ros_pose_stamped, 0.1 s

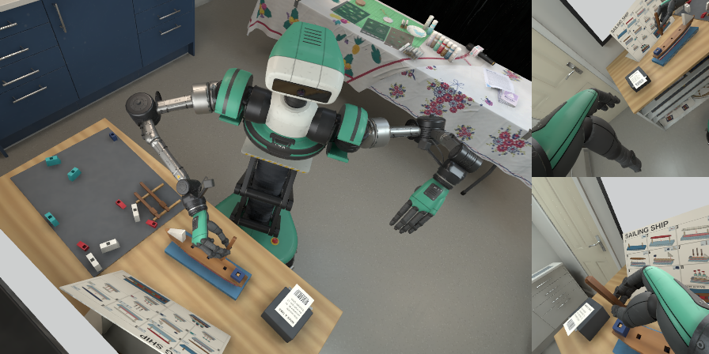R 515 -62 209, 15 88 -44, 98 -10 14, 5, tips 15 36 124, 24 55 125, 6 56 125, -10 43 56, -22 42 51. L 297 412 364, 0 0 -100, -87 49 1, 96, tips 15 12 123, 21 -106 124, 4 -106 125, -13 -107 122, -28 -104 102. Base. Camera 894 -8 1146, -59 -1 -81, -25 95 17
right_pose: {position: {x: 0.5151, y: -0.0616, z: 0.2091}, orientation: {x: -0.604, y: -0.597, z: -0.430, w: 0.306}}
right_gripper: {position: 0.0046}
right_thumb: {thumb_x: 0.0148, thumb_y: 0.0362, thumb_z: 0.1240}
right_index: {index_x: 0.0235, index_y: 0.0555, index_z: 0.1255}
right_middle: {middle_x: 0.0061, middle_y: 0.0562, middle_z: 0.1254}
right_ring: {ring_x: -0.0100, ring_y: 0.0428, ring_z: 0.0558}
right_little: {little_x: -0.0219, little_y: 0.0418, little_z: 0.0505}
left_pose: {position: {x: 0.2970, y: 0.4116, z: 0.3639}, orientation: {x: 0.504, y: -0.864, z: -0.003, w: 0.000}}
left_gripper: {position: 0.0960}
left_thumb: {thumb_x: 0.0150, thumb_y: 0.0120, thumb_z: 0.1231}
left_index: {index_x: 0.0211, index_y: -0.1057, index_z: 0.1242}
left_middle: {middle_x: 0.0040, middle_y: -0.1062, middle_z: 0.1253}
left_ring: {ring_x: -0.0125, ring_y: -0.1069, ring_z: 0.1215}
left_little: {little_x: -0.0281, little_y: -0.1044, little_z: 0.1022}
base: {forward: 0.0000, left: 0.0000, turn_left: 0.000}

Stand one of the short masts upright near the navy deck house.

right_pose: {position: {x: 0.5202, y: -0.0595, z: 0.1844}, orientation: {x: -0.634, y: -0.526, z: -0.454, w: 0.339}}
right_gripper: {position: 0.0000}
right_thumb: {thumb_x: 0.0179, thumb_y: 0.0558, thumb_z: 0.1166}
right_index: {index_x: 0.0211, index_y: 0.0453, index_z: 0.1214}
right_middle: {middle_x: 0.0052, middle_y: 0.0470, middle_z: 0.1203}
right_ring: {ring_x: -0.0103, ring_y: 0.0421, ring_z: 0.0561}
right_little: {little_x: -0.0214, little_y: 0.0414, little_z: 0.0508}
left_pose: {position: {x: 0.2970, y: 0.4117, z: 0.3638}, orientation: {x: 0.504, y: -0.864, z: -0.003, w: 0.001}}
base: {forward: 0.0001, left: 0.0000, turn_left: 0.000}
